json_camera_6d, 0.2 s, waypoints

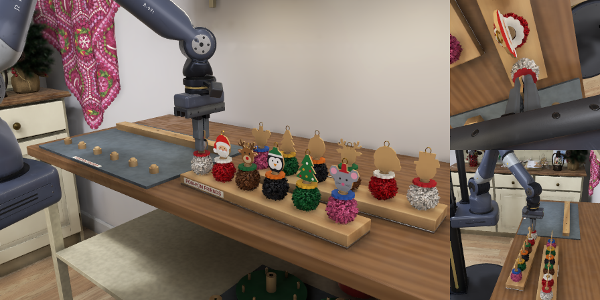R -54 -12 921, 2 96 29, -71 22 -67, 2. Base. Camera 348, -3 -96 -29
{"arm": {"position": [-0.054, -0.012, 0.921], "rotation": [0.702, 0.192, -0.685, -0.711, 0.220, -0.667], "gripper": 0.002}, "base": [0.000, 0.000, 0.000]}

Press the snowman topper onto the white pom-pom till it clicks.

{"arm": {"position": [-0.054, 0.000, 0.923], "rotation": [0.702, 0.195, -0.685, -0.712, 0.217, -0.668], "gripper": 0.000}, "base": [0.000, 0.000, 0.000]}
